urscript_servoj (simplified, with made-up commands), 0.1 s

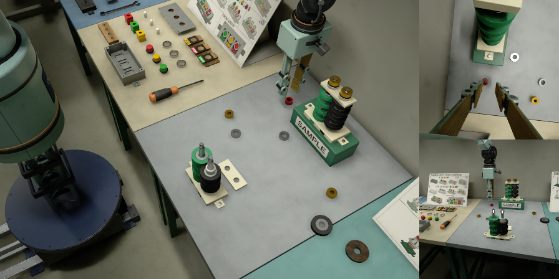R joints 27 56 89 -1 37 -116, 802 -388 83, -3 0 -100, -100 0 3, 40. Torso joints 227. Camera 159 -1014 970, 29 52 -81, 87 -49 0
servoj([0.4630, 0.9793, 1.5469, -0.0125, 0.6403, -2.0241])
rq_move(197)
set_torso([0.227])

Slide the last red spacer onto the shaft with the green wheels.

servoj([0.4544, 1.0131, 1.5347, 0.0022, 0.5930, -2.0281])
